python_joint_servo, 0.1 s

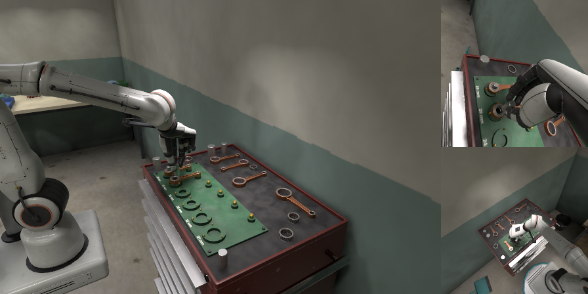R joints 12 -15 125 23 66 -100, 478 47 95, 3 1 -100, 64 76 3, 10, tips 22 50 176, 34 81 177, 9 82 178, -14 61 80, -31 59 72. Torso joints 475. Base. Camera 197 -810 562, 44 80 -41, 87 -48 -1
arm.servo_j([0.209, -0.253, 2.177, 0.403, 1.148, -1.738])
arm.gripper.move(0.010)
arm.move_thumb(0.022, 0.050, 0.176)
arm.move_index(0.034, 0.081, 0.177)
arm.move_middle(0.009, 0.082, 0.178)
arm.move_ring(-0.014, 0.061, 0.080)
arm.move_little(-0.031, 0.059, 0.072)
torso.move(0.475)
base.move(0.000, 0.000, 0.000)

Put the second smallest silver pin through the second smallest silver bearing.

arm.servo_j([0.208, -0.267, 2.194, 0.391, 1.161, -1.732])
arm.gripper.move(0.000)
arm.move_thumb(0.022, 0.063, 0.172)
arm.move_index(0.033, 0.075, 0.175)
arm.move_middle(0.009, 0.075, 0.175)
arm.move_ring(-0.014, 0.060, 0.080)
arm.move_little(-0.030, 0.059, 0.072)
